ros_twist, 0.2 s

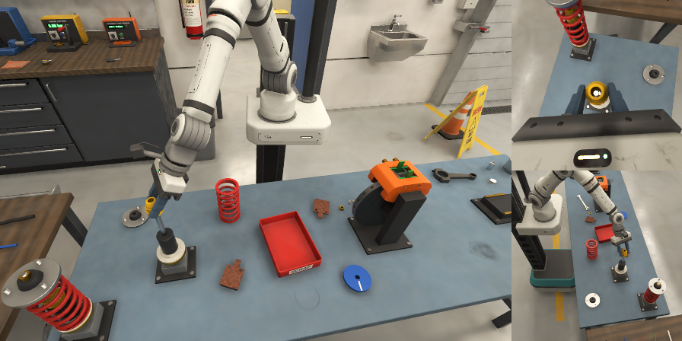R 602 -356 1034, 26 -52 -82, -90 -44 0, 38. Base. Camera 1017 -105 1528, -74 1 -67, 1 100 1

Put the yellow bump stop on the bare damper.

twist: {linear: {x: -0.001, y: 0.003, z: -0.052}, angular: {x: 0.00, y: 0.00, z: 0.00}}
gripper: {position: 0.024}
cmd_vel: {linear: {x: 0.000, y: 0.000}, angular: {z: 0.00}}
